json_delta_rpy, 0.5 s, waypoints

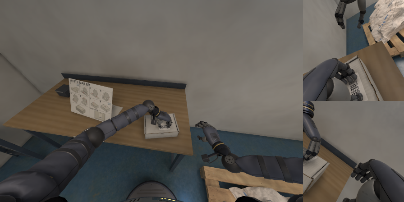R 433 -292 946, 56 13 -82, 82 6 57, 51, tips 15 14 125, 21 80 126, 4 80 126, -12 81 122, -28 83 109. L 495 -90 896, -10 -1 -99, -11 99 0, 34, tips 15 -23 124, 21 -71 126, 4 -71 126, -13 -72 121, -28 -74 109. Base. Head 0 46. Camera 129 0 1529, 70 0 -72, 0 -100 0

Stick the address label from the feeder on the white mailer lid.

{"right": {"position": {"x": 0.4, "y": 0.4, "z": -0.7}, "grip": 0.54, "thumb": {"thumb_x": 0.1, "thumb_y": -0.2, "thumb_z": 0.0}, "index": {"index_x": 0.0, "index_y": 0.2, "index_z": 0.0}, "middle": {"middle_x": 0.0, "middle_y": 0.1, "middle_z": 0.0}, "ring": {"ring_x": 0.0, "ring_y": 0.2, "ring_z": 0.0}, "little": {"little_x": 0.0, "little_y": 0.2, "little_z": 0.0}}, "left": {"position": {"x": 1.2, "y": -0.5, "z": -12.4}, "rotation": {"roll": 0.0, "pitch": 0.1, "yaw": -0.1}, "grip": 0.36, "thumb": {"thumb_x": -0.9, "thumb_y": 0.1, "thumb_z": -0.1}, "index": {"index_x": 0.0, "index_y": 0.3, "index_z": 0.0}, "middle": {"middle_x": 0.4, "middle_y": -1.8, "middle_z": 0.5}, "ring": {"ring_x": 0.0, "ring_y": -0.4, "ring_z": 0.0}, "little": {"little_x": 0.0, "little_y": 0.2, "little_z": 0.0}}, "base": {"forward": 0.0, "left": 0.0, "turn_left": -0.1}}
